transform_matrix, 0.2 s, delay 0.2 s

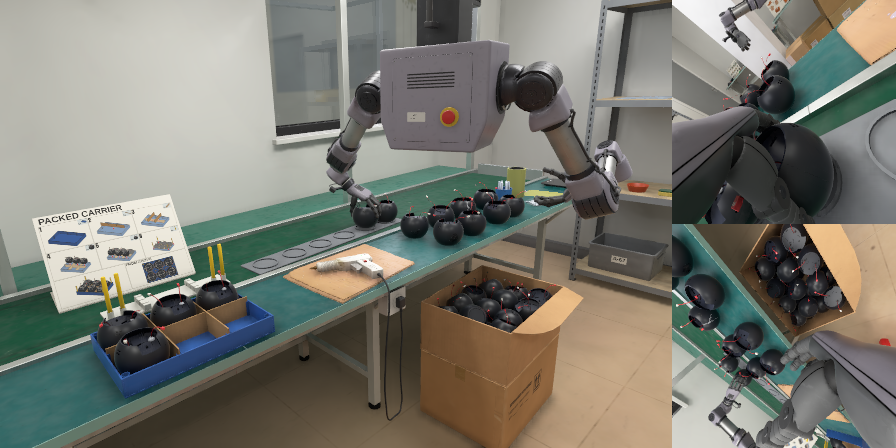R 477 -185 248, -6 98 18, 0 18 -98, 88, tips 15 -5 124, 25 98 125, 5 98 126, -15 98 122, -38 95 107. L 443 513 63, 18 -8 -98, -8 99 -10, 96, tips 15 13 122, 26 -110 121, 5 -110 123, -16 -104 122, -40 -101 104. Base. Camera -1171 -452 605, 78 55 -29, 56 -83 -4
right matrix: 0.998 0.003 -0.060 0.477 0.058 0.179 0.982 -0.185 0.013 -0.984 0.178 0.248; gripper: 0.088; thumb: 0.015 -0.005 0.124; index: 0.025 0.098 0.125; middle: 0.005 0.098 0.126; ring: -0.015 0.098 0.122; little: -0.038 0.095 0.107
left matrix: -0.981 -0.084 0.177 0.443 -0.100 0.991 -0.084 0.513 -0.168 -0.101 -0.981 0.063; gripper: 0.096; thumb: 0.015 0.013 0.122; index: 0.026 -0.110 0.121; middle: 0.005 -0.110 0.123; ring: -0.016 -0.104 0.122; little: -0.040 -0.101 0.104
base: 0.000 0.000 0.000

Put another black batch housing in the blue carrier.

right matrix: 0.998 0.003 -0.060 0.477 0.058 0.179 0.982 -0.184 0.013 -0.984 0.179 0.247; little: -0.038 0.096 0.106
left matrix: -0.946 -0.321 -0.047 0.411 -0.325 0.942 0.090 0.535 0.016 0.100 -0.995 0.128; gripper: 0.093; thumb: 0.015 -0.002 0.125; index: 0.025 -0.097 0.125; middle: 0.005 -0.102 0.125; little: -0.039 -0.101 0.103
